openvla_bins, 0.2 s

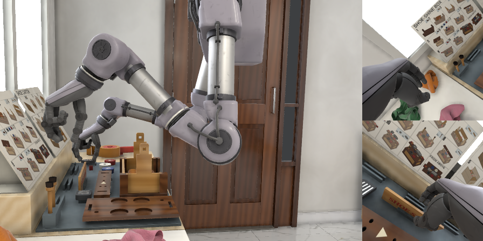R -360 142 1413, -4 99 11, -98 -2 -18, 37, tips 15 21 124, 23 72 125, 5 72 125, -11 40 66, -27 38 59. L -268 37 864, -3 99 12, 99 4 -9, 21, tips 15 -29 124, 22 -65 125, 5 -65 125, -11 -40 66, -27 -38 59. Base. Camera 438, 2 -99 -12

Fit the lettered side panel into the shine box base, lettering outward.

116 129 128 127 130 124 97 128 128 128 128 128 128 128 128 128 128 128 128 128 128 128 128 128 128 128 128 128 55 128 128 128 128 128 128 128 128 128 128 128 128 128 128 128 128 128 128
